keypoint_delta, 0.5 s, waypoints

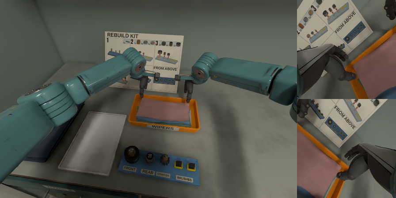R 185 456 488, -1 99 -12, 14 12 98, 59, tips 15 10 124, 21 84 126, 4 84 126. L -26 455 519, -2 99 -12, -13 -12 -98, 58, tips 15 -10 125, 21 -84 126, 4 -84 125. Base. Head 7 45. Camera 540, 0 70 71, 100 0 0

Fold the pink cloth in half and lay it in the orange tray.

R519437431498510487508495561t500477498i500521498m500521500 L466439439497509485508494561t500522499i500478499m500478500 B500500500 E501500
